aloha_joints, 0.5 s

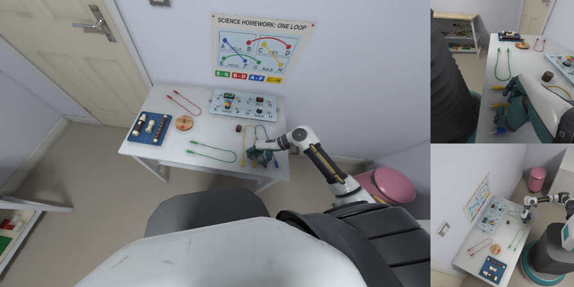R joints -8 47 115 90 -76 -25, 303 -238 19, -40 34 -85, 64 77 0, 12, tips 17 28 106, 18 66 107, 6 44 74, -10 40 66, -21 39 60. Torso joints 278. Base. Head -9 57. Camera 101 -16 637, 46 -8 -88, -16 -99 1
[-0.141, 0.821, 2.011, 1.563, -1.331, -0.430, 0.13, 0.017, 0.028, 0.106, 0.018, 0.066, 0.107, 0.006, 0.044, 0.074, -0.010, 0.040, 0.066, -0.021, 0.039, 0.060, 0.278, 0.000, 0.000, 0.000, -0.161, 0.991]

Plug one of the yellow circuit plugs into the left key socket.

[-0.139, 0.779, 1.983, 1.532, -1.349, -0.458, 0.12, 0.017, 0.028, 0.106, 0.018, 0.066, 0.107, 0.006, 0.044, 0.074, -0.010, 0.040, 0.065, -0.021, 0.039, 0.060, 0.278, 0.000, 0.000, 0.000, -0.161, 0.991]
